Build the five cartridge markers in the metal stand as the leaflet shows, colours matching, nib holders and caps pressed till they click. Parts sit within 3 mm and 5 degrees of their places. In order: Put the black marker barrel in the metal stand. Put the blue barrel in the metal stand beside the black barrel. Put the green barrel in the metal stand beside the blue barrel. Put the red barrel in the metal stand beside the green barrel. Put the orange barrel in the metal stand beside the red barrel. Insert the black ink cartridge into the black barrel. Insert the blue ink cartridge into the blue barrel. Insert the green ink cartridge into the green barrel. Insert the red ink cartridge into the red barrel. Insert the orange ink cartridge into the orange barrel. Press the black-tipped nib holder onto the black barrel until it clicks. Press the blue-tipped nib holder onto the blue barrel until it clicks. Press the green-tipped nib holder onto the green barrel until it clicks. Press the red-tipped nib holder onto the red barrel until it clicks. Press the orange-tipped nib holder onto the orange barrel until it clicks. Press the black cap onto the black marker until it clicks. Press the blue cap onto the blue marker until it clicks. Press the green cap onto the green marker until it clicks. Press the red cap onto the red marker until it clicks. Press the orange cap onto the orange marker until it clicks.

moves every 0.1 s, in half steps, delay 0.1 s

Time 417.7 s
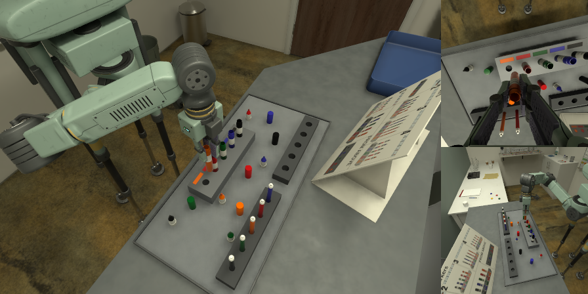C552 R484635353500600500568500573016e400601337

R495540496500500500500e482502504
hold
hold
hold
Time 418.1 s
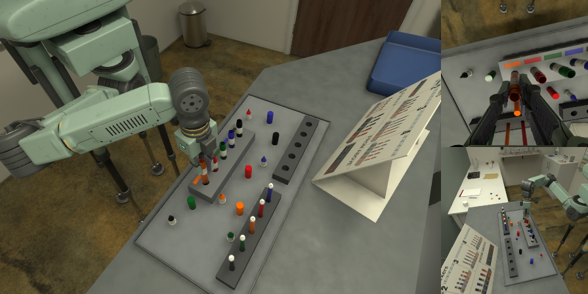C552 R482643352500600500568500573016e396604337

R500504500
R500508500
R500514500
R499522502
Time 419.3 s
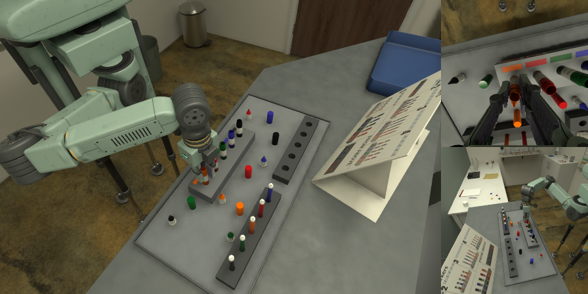C552 R482653352500600500568500573017e395609336

R500502500
hold
hold
hold
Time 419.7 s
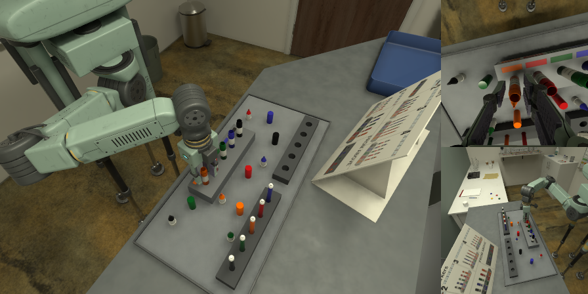C552 R482653352500600500568500573031e395609336

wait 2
R500470500
R499440496500500500493
R506430477
R515440450
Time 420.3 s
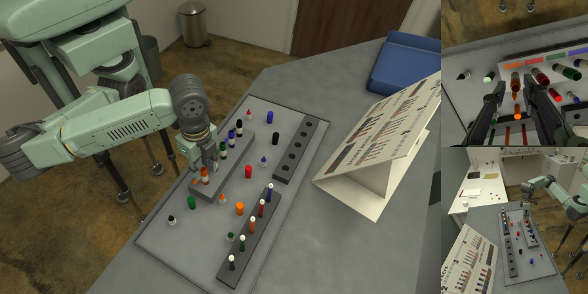C552 R482645351500600500568500573031e395606337

R525462424
R529484406
R531496396
R532500393
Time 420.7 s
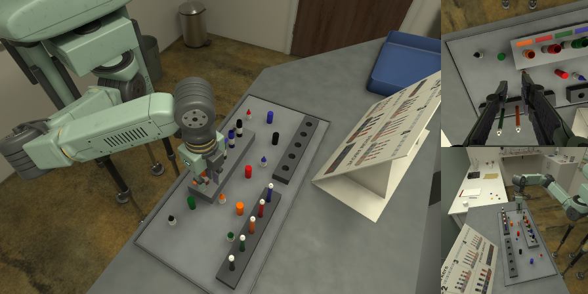C552 R487638334500600501568499573025e401604336

R531500394
R531500394
R533502395
R532508399
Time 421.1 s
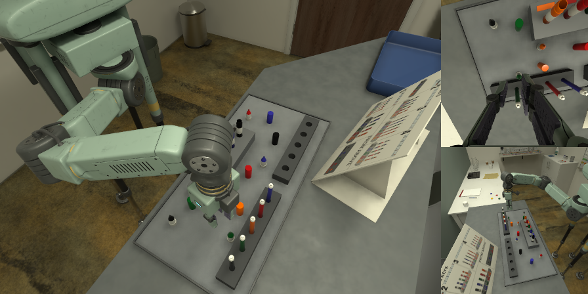C552 R494637312500600501568499573025e411605335

R526512416
R517516436
R510512463
hold
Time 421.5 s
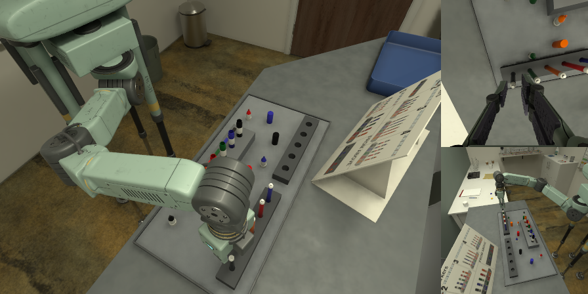C552 R499640296500600501568499573025e422606334

hold
hold
R500512500
R500524500
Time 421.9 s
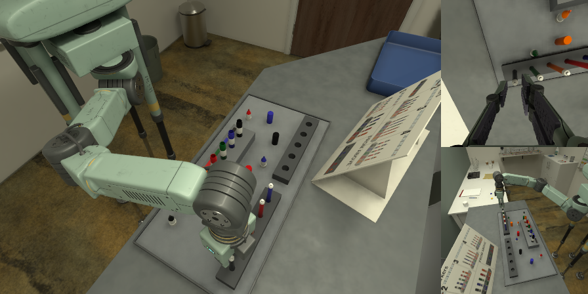C552 R499640295500600500568500573025e423607334

R501526498
R503520499500500500475
R500512500
hold
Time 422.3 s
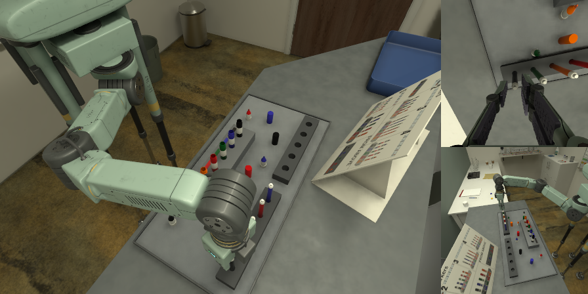C552 R500645295500600500568500573025e422609333

R500502500
hold
hold
hold
